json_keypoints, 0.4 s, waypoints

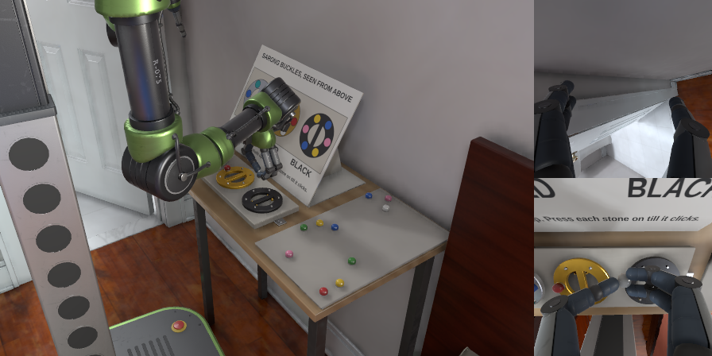R 377 -7 56, 0 -1 -100, 21 -98 1, 8, tips 0 -13 129, 12 12 131, -12 11 131. L 452 762 259, 41 63 -66, -16 -66 -73, 126, tips 0 75 145, 12 -74 147, -12 -74 147. Base. Camera -102 -991 749, 38 75 -54, 89 -45 -1
{"right": {"points": [376.2, -5.4, 176.0, 373.7, 6.7, 55.8, 379.6, -20.8, 56.2], "thumb": [0.0, -13.5, 129.0], "index": [11.5, 12.2, 131.1], "middle": [-11.5, 11.4, 130.5]}, "left": {"points": [402.0, 686.5, 338.6, 439.9, 713.2, 206.0, 463.5, 810.1, 312.7], "thumb": [0.0, 75.2, 145.4], "index": [11.5, -74.1, 146.5], "middle": [-11.5, -74.1, 146.5]}, "base": [0.0, 0.0, 0.000]}

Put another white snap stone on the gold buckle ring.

{"right": {"points": [368.4, 79.3, 173.0, 365.4, 88.4, 53.0, 371.2, 69.3, 53.0], "thumb": [0.0, -11.3, 128.0], "index": [11.5, 9.5, 129.9], "middle": [-11.5, 9.8, 130.6]}, "left": {"points": [402.3, 686.6, 337.6, 440.2, 714.0, 205.1, 463.9, 810.3, 312.3]}, "base": [0.3, 0.2, 0.000]}
